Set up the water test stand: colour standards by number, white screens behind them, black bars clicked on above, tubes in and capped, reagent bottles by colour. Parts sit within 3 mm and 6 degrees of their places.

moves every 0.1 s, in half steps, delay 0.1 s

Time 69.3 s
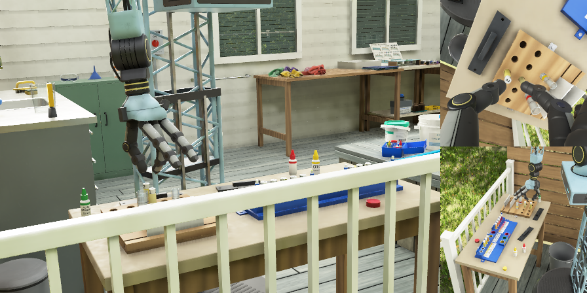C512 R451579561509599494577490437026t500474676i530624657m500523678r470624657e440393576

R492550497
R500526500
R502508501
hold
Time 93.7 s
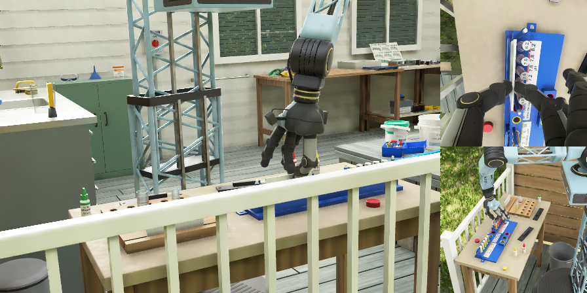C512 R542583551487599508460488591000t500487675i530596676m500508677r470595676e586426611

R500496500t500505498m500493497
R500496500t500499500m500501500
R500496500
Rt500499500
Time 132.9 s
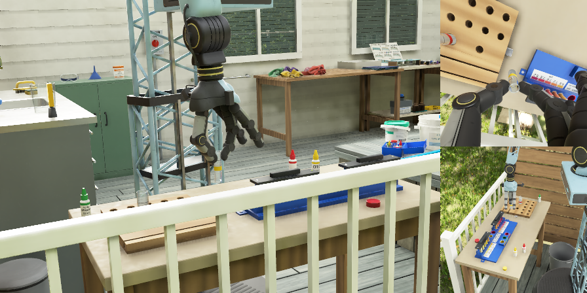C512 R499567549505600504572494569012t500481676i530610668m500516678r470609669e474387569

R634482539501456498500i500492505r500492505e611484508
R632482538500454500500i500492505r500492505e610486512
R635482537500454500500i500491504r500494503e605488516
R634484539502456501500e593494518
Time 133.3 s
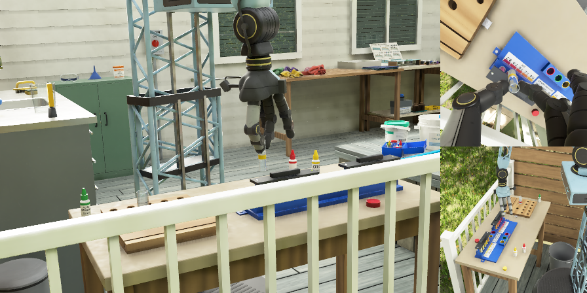C512 R527564557503600506546494589012t500481676i530600674m500516678r470600674e497383571

R632488538502458501500
R632498538500460500500i500499501r500498501
R630514537501462498500
R614542533501468498500
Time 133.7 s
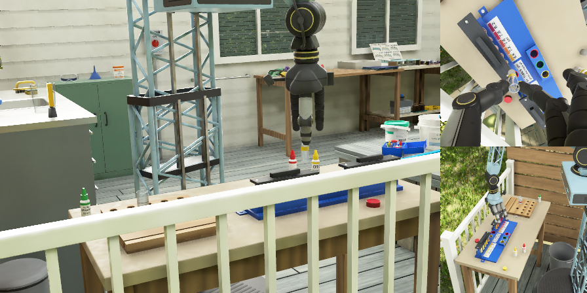C512 R555562565501600507517493598012t500481676i530595676m500516678r470597676e517383575

R587566526498474499500
R552572516498482499500
R522562507498490499500
R500536500
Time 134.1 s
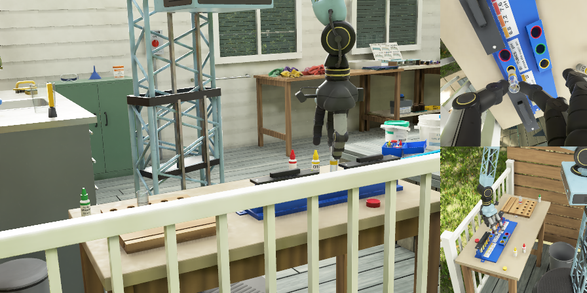C512 R571575570500600507500493600012t500481675i530595676m500516678r470596676e533395576

hold
hold
hold
R503504499502500501500
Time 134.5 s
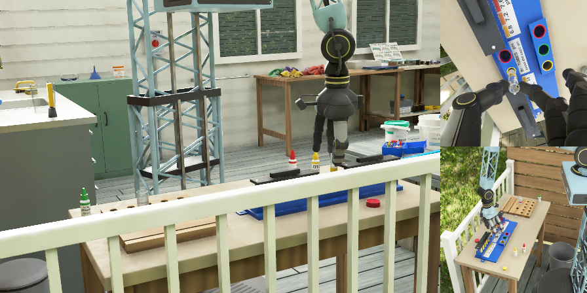C512 R571578570500600507500493600012t500481675i530595676m500516678r470596676e535399575

R504510498504500500500
R504520498
R498524499502500501500
R499528502
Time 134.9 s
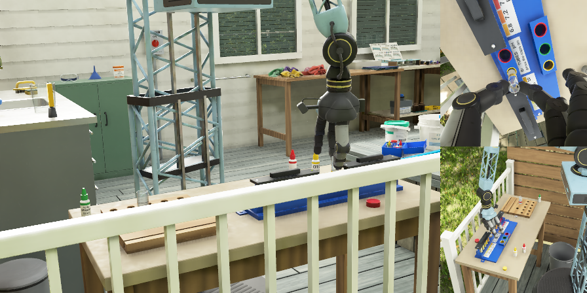C512 R571581570500600509500491600012t500481675i530595676m500516678r470596676e533402573

R500526500
R500516500
R500506500
hold
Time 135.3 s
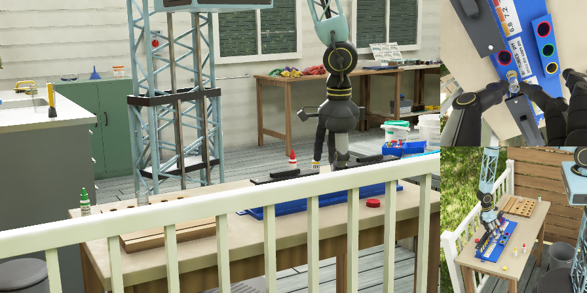C512 R571585570499600509500491600012t500481675i530595676m500516678r470596676e534407573

hold
R500504500t500505498m500492497
R500506500t500501500m500499500
R500506500t500499500m500501500
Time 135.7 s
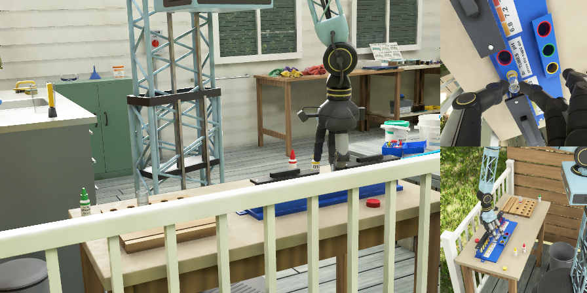C512 R571586570499600509500491600013t500481676i530595676m500517678r470596676e534407573

R500504500t500499500
Rt500499500m500500499
R500496500t500499500m500501500
R500476500t500495500i500502499m500505500r500502499
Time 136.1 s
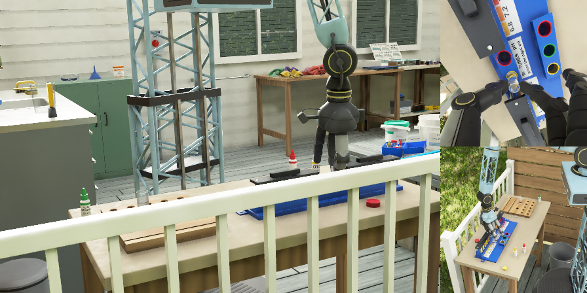C512 R571586570499600509500491600016t500479676i530595676m500519678r470596676e534408573

R497456498t500490500i500515492m500510500r500515492
R486444496500502500500i500522487m500512499r500517490
R469444490500506500500i500522486r500516490
R439454481500508500500i500514489m500503500r500513491
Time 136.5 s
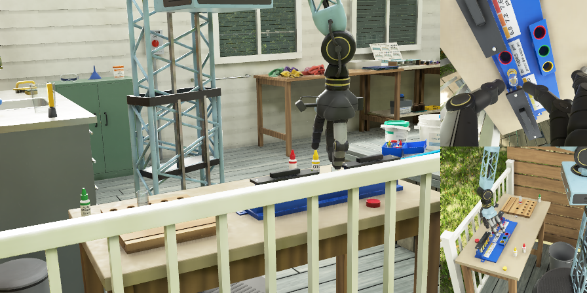C512 R569577569499600508501492600034t500471676i530611668m500529678r470609669e532401573

R411464473500510500500i500509493m500499501r500512490
R385480466500514500500i500505495r500509492
R372492460500516500500i500504497
R368500458500518500500m500499500
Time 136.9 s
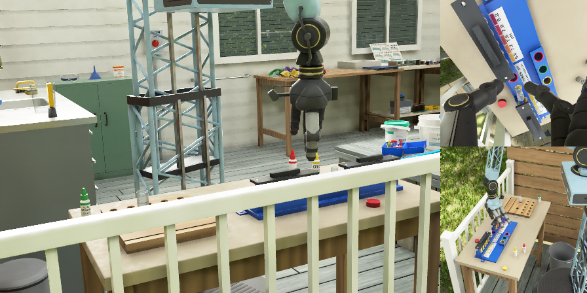C512 R550571563500600508509492599037t500469676i530623659m500529678r470622659e519392572

R367504460500518500500i500504496r500502499
R366504461500520500500i500503497
R366504461500520500500
R367504460500522500500i500504497
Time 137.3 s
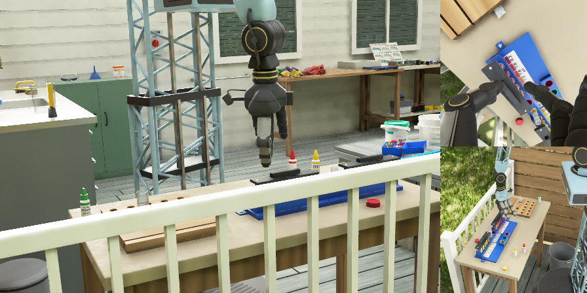C512 R522571555501600508523492597037t500469676i530622659m500529678r470625656e497392568

R368504458500522500500
R368504458500520500500i500502498
R367504460500520500500
R369504461497520501500
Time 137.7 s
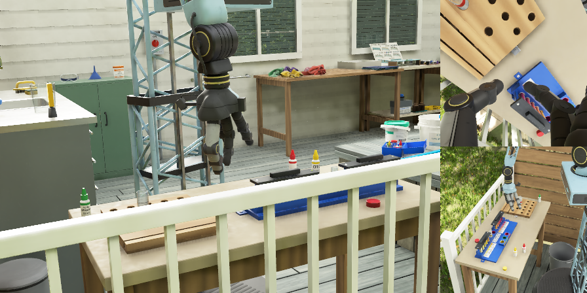C512 R495572546503600508537492593037t500469676i530625657m500529678r470625657e470394567

R368504462497518501500
R369504461499516502500
R372504460500514500500
R392506465500510500500
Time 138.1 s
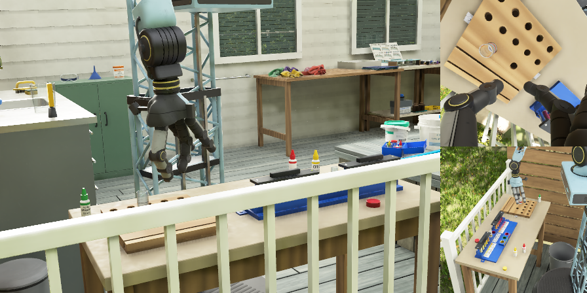C512 R467573538503600507548493587037t500469676i530625657m500529678r470625657e446397572

R418514477500508500500
R455530486
R481544493497502501500
R497550498
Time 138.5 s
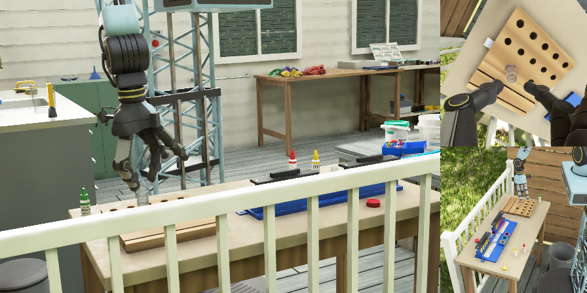C512 R452578533504600507552492585037t500469676i530625657m500529678r470625657e431404576

R500546500
R502528501
hold
hold
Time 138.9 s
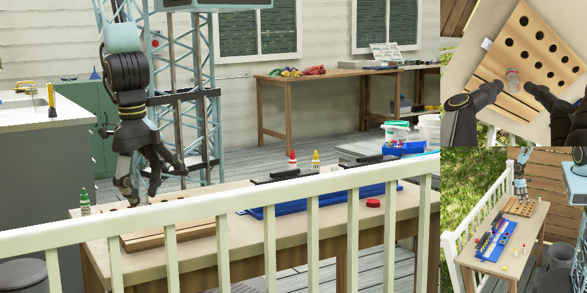C512 R452585533504600506553493585037t500469676i530625657m500529678r470625657e432411574

hold
R500500500t500502500m500497500
R500502500t500505500m500494500
hold
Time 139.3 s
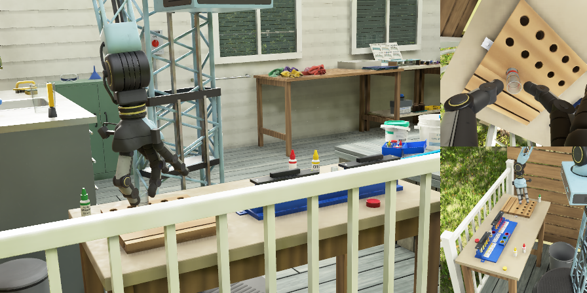C512 R452585533504600506553493585035t500470676i530625657m500528678r470625657e432411574

Rt500505500m500494500
Rt500505500m500494500
R500496500t500505500m500494500
R502478501t500501500m500498499
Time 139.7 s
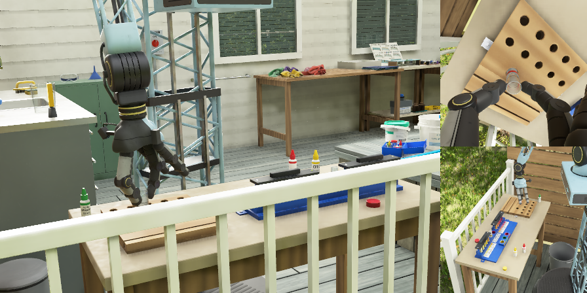C512 R452586533504600506553493585023t500475676i530625657m500522679r470625657e432411574

R502458501t500503498i500498502m500493497r500498501
R507448504500498500500t500506497i500493506m500488495r500495505
R514452504502496501500t500509497m500486495r500493506
R528458508502494501500t500509497i500492506r500492506
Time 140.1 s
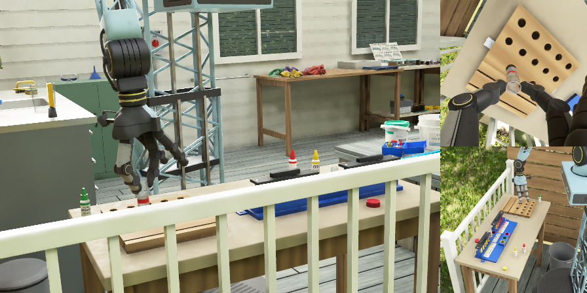C512 R453577533504600505552493585021t500476676i530621660m500520678r470622659e432405576

R541460509500492500500t500509497i500492506m500486495r500492506
R559462518500488500500t500509497i500492506r500492506
R576466522500486500500i500492505r500492505
R598472528500480500500i500492505r500492505
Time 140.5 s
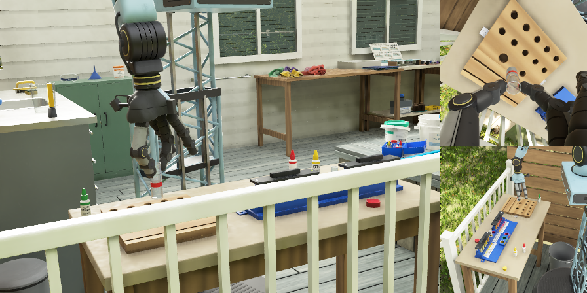C512 R463569536503600506546494589020t500476675i530612667m500520678r470612667e438396576

R615476534501476498500i500492505r500492505
R625476538503472499500i500492505r500492505
R627480539502472501500i500492504r500492505
R628482537500470500500
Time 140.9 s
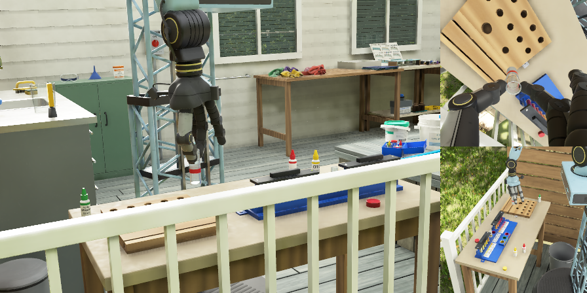C512 R486564543502600507529493595020t500476675i530602673m500520678r470602673e455389572

R628482537501470498500
R625480538503468499500i500496501r500499500
R625480538502468501500
R628482537500470500500
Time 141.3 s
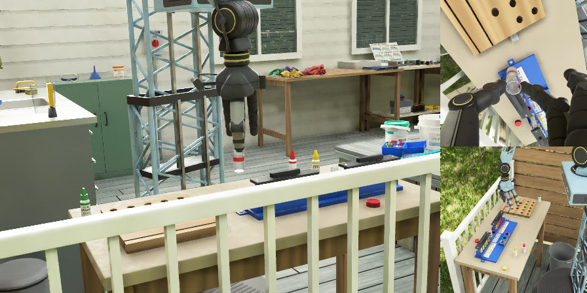C512 R512560551500600507507493599020t500476675i530596676m500520678r470598675e476384571

R628482537500470500500r500498500
R623482537501472498500
R619484536501474498500r500497501
R609492533500480500500
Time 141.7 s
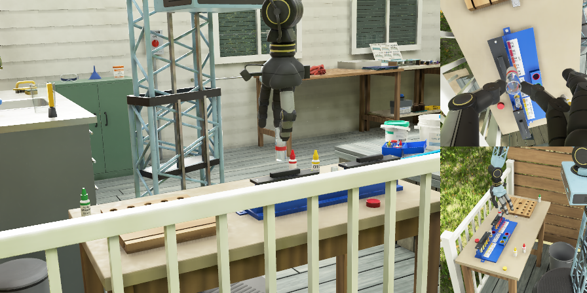C512 R539557559499600507487493599020t500476675i530594676m500520678r470596676e495381572

R594502528500484500500
R572512521500488500500
R550520515499492497500
R533528511499494497500
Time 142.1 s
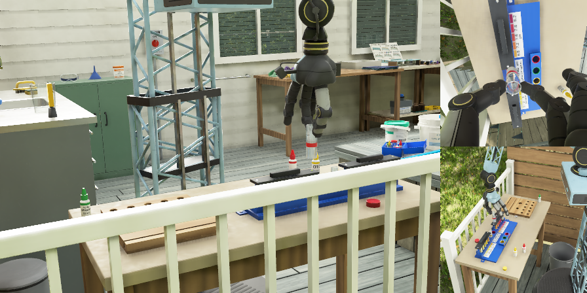C512 R557558564498600507476493597020t500476675i530594676m500520678r470595676e510383573

R524534508500496500500
R514548504500496500500
R506562501
R499564502
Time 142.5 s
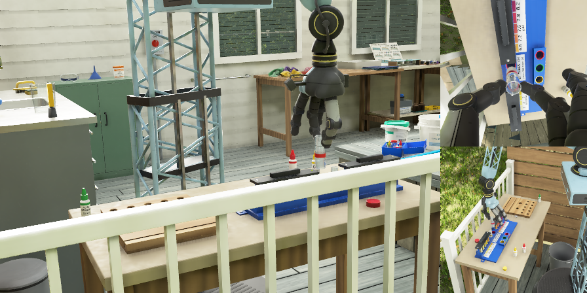C512 R561566566498600507473493596020t500476675i530594676m500520678r470595676e516390572

R500554500
R499532502
R498512499
hold
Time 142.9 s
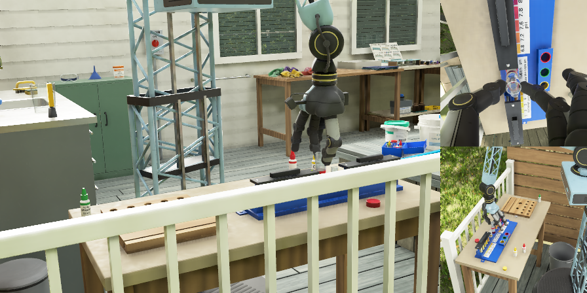C512 R561576565498600507473493596020t500476675i530594676m500520678r470594676e520399570

hold
R502506504499498502500
R504514505496498502500
R502520504
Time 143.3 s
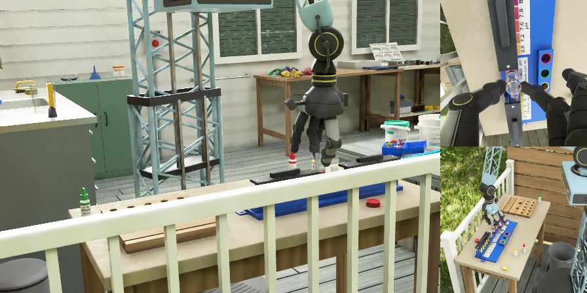C512 R561577566498600506472493596020t500476675i530594676m500520678r470594676e521399570

R502524501
R498526499
R498526499
R500516500
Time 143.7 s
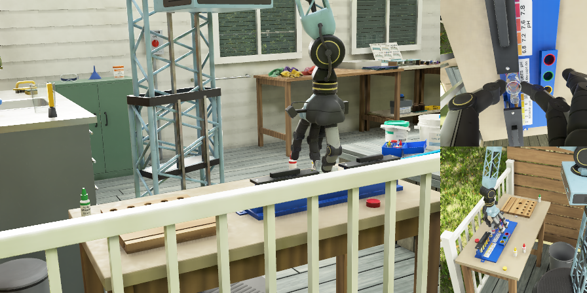C512 R561582566497600505472494596020t500476675i530594676m500520678r470594676e526403571

R502506501
hold
hold
R500502500t500507498m500490497
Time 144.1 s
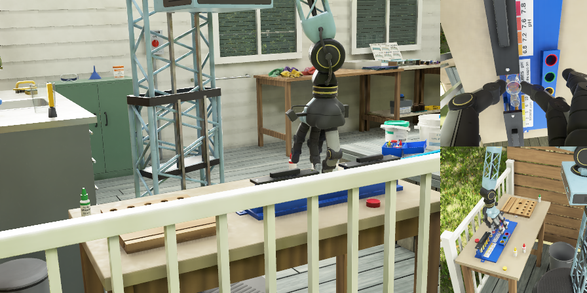C512 R561583566497600505472494596020t500476675i530594676m500520678r470594676e527405570

R500506500t500502499m500496499
R499506502t500499500m500501500
R499504502
Rt500499500m500501500
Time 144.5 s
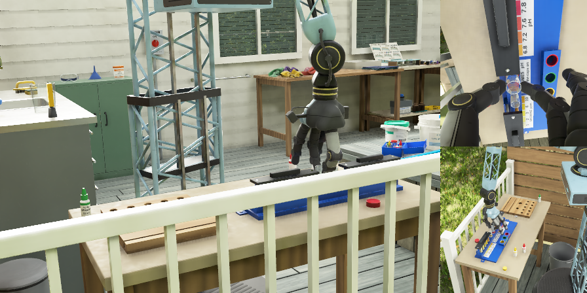C512 R561584566497600505472494596023t500475676i530594676m500521678r470594676e527405570

R500496500t500499500
R500478500t500497500i500502499m500503500r500502499
R500458500t500493500i500511495m500508500r500511494
R503446507t500494500i500520489m500507500r500520489
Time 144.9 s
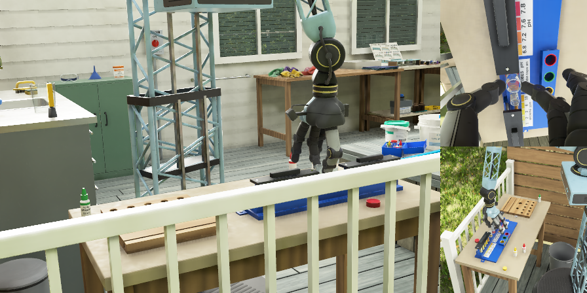C512 R561582566497600505472494596027t500473676i530595675m500523678r470595676e527404571

R511450521t500497500r500520488
R531472552i500515490r500518488
R550498583500500500500i500512491r500512491
R561514602498500499500i500510493r500508494e614494555
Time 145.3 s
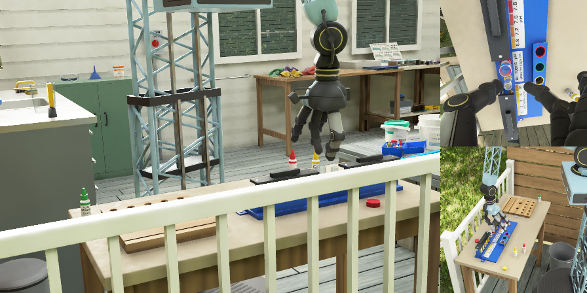C512 R565574573498600505472494596037t500469676i530616664m500529678r470619662e529395574

R562516605i500506495e610502557
R556516603497500501500i500503497e599506557
R555516598496500500500r500500499e585512553
R556518599r500501499e572514547
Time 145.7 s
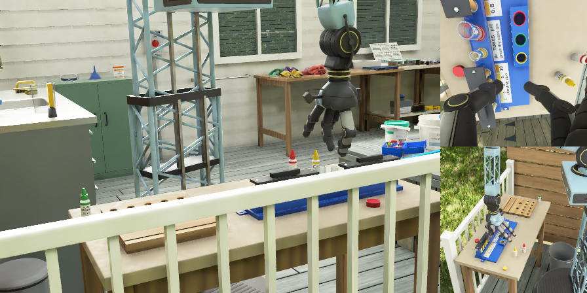C512 R577577594498600503472496596037t500469676i530623658m500529678r470623658e552395586

R560516601497502498500r500502498e556524535
R561518606i500501500r500503497e549530528
R563522610498500496500r500504496
R567530612
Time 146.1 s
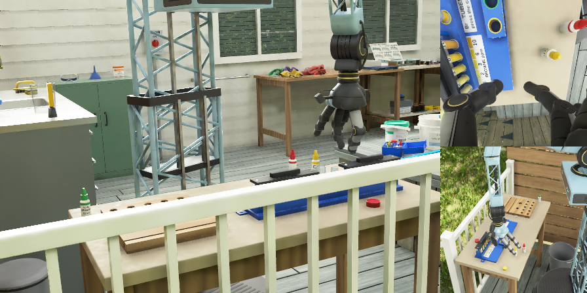C512 R590581616499600501473499596037t500469676i530625656m500529678r470622660e565399594

R564546606497500498500
R554560590
R532564558
R515554526
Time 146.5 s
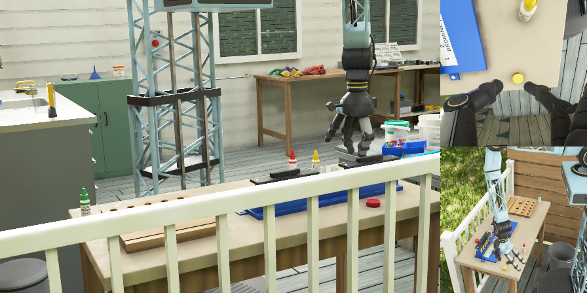C512 R602591636499600499472501596037t500469676i530625657m500529678r470622660e577412602

R501530506
R500510500
hold
hold
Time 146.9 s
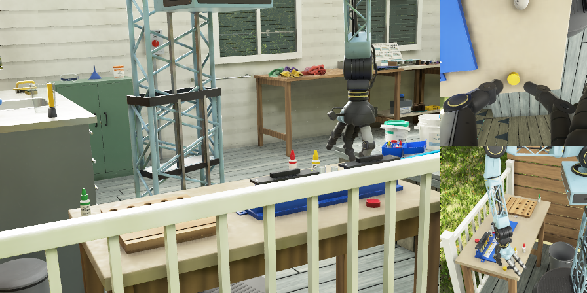C512 R603597638500600499472501596037t500469676i530625657m500529678r470622660e580420604

R498516499m500498500r500503497
R497530498t500501500m500499500r500505496e495532490
R497530498
R499518497r500503497
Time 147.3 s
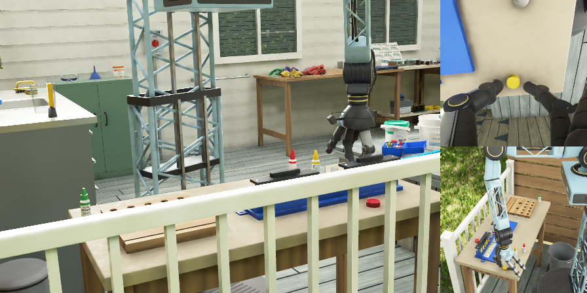C512 R602601638500600499473500596036t500469676i530625657m500528678r470623658e579423603

hold
hold
hold
R500502500t500503500m500497500
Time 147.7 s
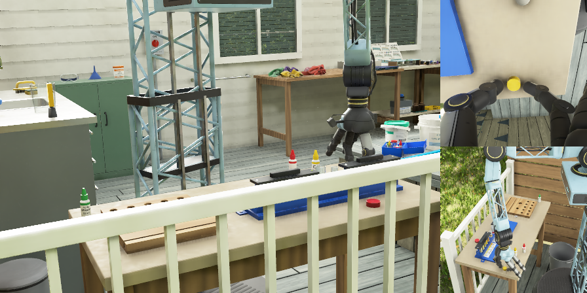C512 R603602638500600500472500596035t500470676i530625657m500527678r470625657e579425602

Rt500505500m500496500
hold
Rt500505500m500496500
Rt500505500m500496500
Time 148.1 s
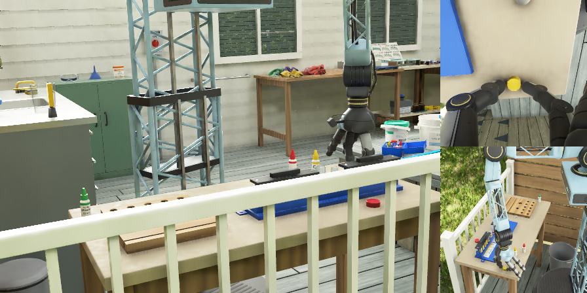C512 R603602638500600499472501596028t500473676i530625657m500524678r470625657e579425602

Rm500496500
Rt500505500m500496500
Rt500501499m500498499r500499501
Rt500504499i500496503m500493498r500494505
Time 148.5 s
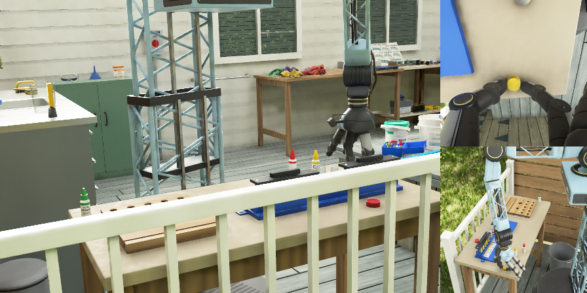C512 R603602638500600499472501596022t500477676i530625657m500522678r470625657e579425602

Ri500492507r500493506
R498492499t500504499m500493498r500492506
R497472498t500504499i500492506r500492506
R489448479i500493505m500495499r500492506
